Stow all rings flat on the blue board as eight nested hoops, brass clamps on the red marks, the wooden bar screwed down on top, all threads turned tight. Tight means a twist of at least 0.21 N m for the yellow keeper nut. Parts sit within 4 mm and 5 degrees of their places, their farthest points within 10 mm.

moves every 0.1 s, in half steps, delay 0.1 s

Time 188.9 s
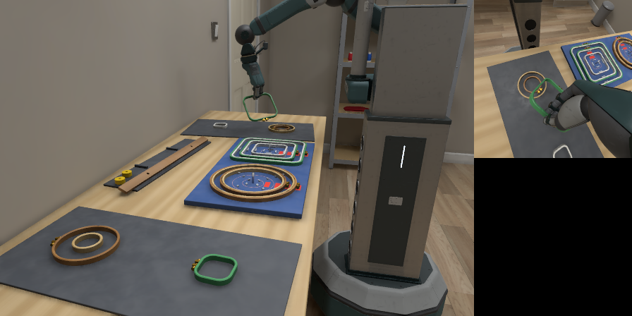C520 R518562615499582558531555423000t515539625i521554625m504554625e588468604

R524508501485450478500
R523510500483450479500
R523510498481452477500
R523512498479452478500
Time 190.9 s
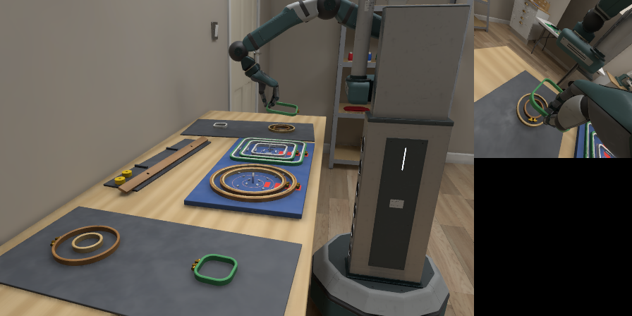C520 R529570605502599511598500481000t515539625i521554625m504554625e580479599

B447500497
B440500496
Rt502515494m500492495 B436500496
B434500496
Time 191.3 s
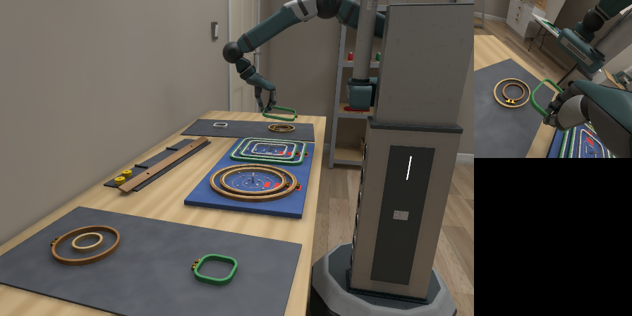C520 R524570583502599511598500480000t515539625i521554625m504554625e575479578

B433500496
Rm501494497 B433500496
B436500496
B441500496
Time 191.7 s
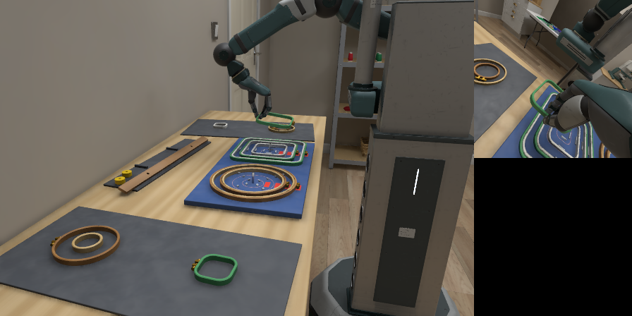C520 R518570559502599511598500479000t515539625i521554625m503553624e568479551

B448500496
B455500497
B464500498
B474500498
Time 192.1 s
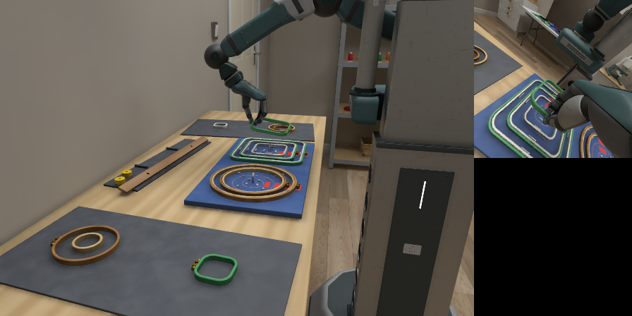C520 R512570536503599511598500478000t515539625i521554625m504553625e563479529

B485500499
hold
hold
hold
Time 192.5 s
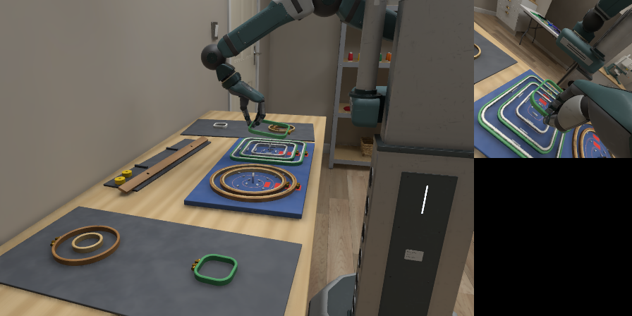C520 R511570531503599511598500478000t515539625i521554625m504553625e561479522

hold
hold
hold
hold
hold
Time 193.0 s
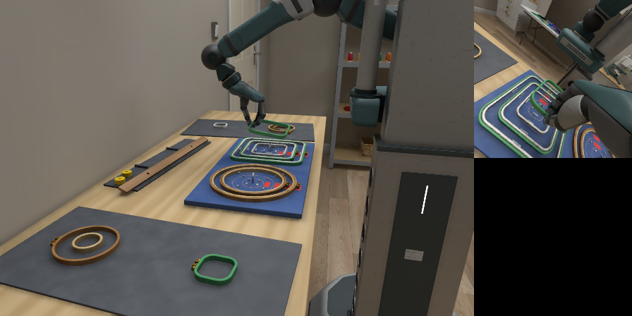C520 R511570531502599511598500478000t515539625i521554625m504553625e561479522

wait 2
B504500502
B513500507
B521500512
B520500512
